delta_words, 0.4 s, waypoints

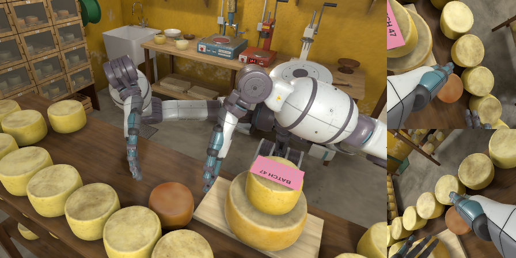R -66 465 574, 88 33 -34, -46 77 -44, 35, tips 72 128 92, 38 177 120, 6 189 126. L -11 454 532, -90 42 12, -36 -87 35, 35, tips 72 -128 92, 38 -177 119, 6 -190 126. Camera 694, 2 58 81, 100 -4 0

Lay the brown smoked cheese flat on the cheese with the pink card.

R right 11 down 102 close 1t500500500i500500500m500500500 L left 11 down 89 away 4 tipaway 0 open 1t500500500i500500500m500500500
